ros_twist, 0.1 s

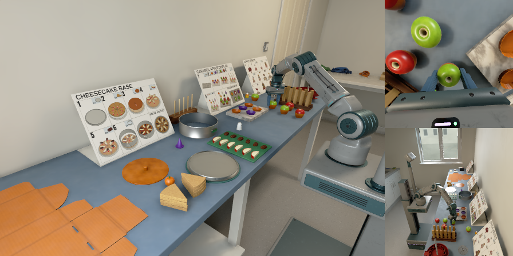R 575 -402 38, -1 0 -100, 60 80 -1, 54. Base. Camera 0 1135 544, 58 -70 -42, -76 -65 3

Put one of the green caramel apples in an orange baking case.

twist: {linear: {x: 0.026, y: 0.088, z: 0.116}, angular: {x: 0.00, y: 0.00, z: 0.00}}
gripper: {position: 0.044}
cmd_vel: {linear: {x: 0.000, y: 0.000}, angular: {z: 0.00}}
